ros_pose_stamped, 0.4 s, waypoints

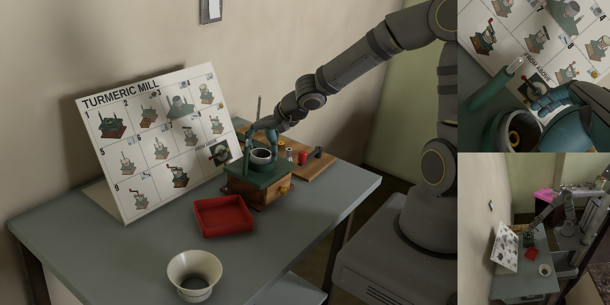R 488 6 117, -1 1 -100, 100 -2 -1, 68, tips 13 -1 105, 17 80 106, 3 80 106. Base. Camera -28 766 640, 55 -67 -50, -76 -65 5
pose: {position: {x: 0.4884, y: 0.0058, z: 0.1165}, orientation: {x: -0.713, y: -0.701, z: -0.001, w: 0.004}}
gripper: {position: 0.0684}
thumb: {thumb_x: 0.0128, thumb_y: -0.0013, thumb_z: 0.1045}
index: {index_x: 0.0173, index_y: 0.0795, index_z: 0.1057}
middle: {middle_x: 0.0033, middle_y: 0.0799, middle_z: 0.1055}
base: {forward: 0.0000, left: 0.0000, turn_left: 0.000}

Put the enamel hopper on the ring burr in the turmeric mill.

pose: {position: {x: 0.4898, y: 0.0411, z: 0.1403}, orientation: {x: -0.722, y: -0.691, z: 0.016, w: 0.025}}
gripper: {position: 0.0685}
thumb: {thumb_x: 0.0128, thumb_y: -0.0019, thumb_z: 0.1046}
index: {index_x: 0.0173, index_y: 0.0802, index_z: 0.1055}
middle: {middle_x: 0.0033, middle_y: 0.0801, middle_z: 0.1055}
base: {forward: 0.0001, left: 0.0001, turn_left: 0.000}
